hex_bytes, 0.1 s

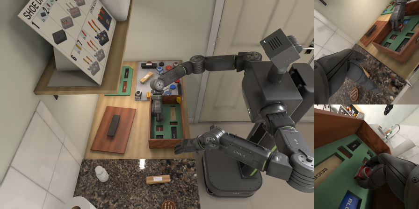R -17 1050 746, 0 99 -12, -1 -12 -99, 35, tips 12 16 104, 20 63 105, 5 64 105, -8 35 47, -18 35 43. L 113 898 446, 0 100 0, 97 0 -26, 81, tips 13 10 103, 18 -89 104, 3 -90 105, -11 -90 102, -24 -88 86. Base. Camera 1088, -2 78 63, 100 3 0

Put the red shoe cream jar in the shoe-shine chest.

800800800800800800C017E472F83380886781380486081F800800800800800800800800800800800800000800800800800800800800800800800800800800800800800800800
